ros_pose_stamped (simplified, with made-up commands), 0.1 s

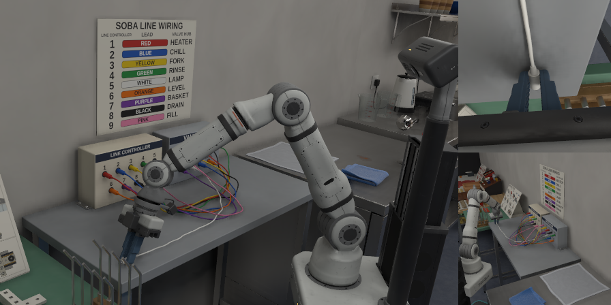R 633 169 15, 27 31 -91, -76 65 0, 13. Base. Camera 436 1271 681, -3 -95 -32, -100 0 9
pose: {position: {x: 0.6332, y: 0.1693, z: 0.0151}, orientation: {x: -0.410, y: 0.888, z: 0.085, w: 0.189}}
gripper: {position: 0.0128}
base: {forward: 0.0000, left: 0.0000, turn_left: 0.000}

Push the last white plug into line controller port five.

pose: {position: {x: 0.6322, y: 0.1656, z: 0.0287}, orientation: {x: -0.390, y: 0.896, z: 0.084, w: 0.193}}
gripper: {position: 0.0000}
base: {forward: 0.0000, left: -0.0001, turn_left: 0.001}
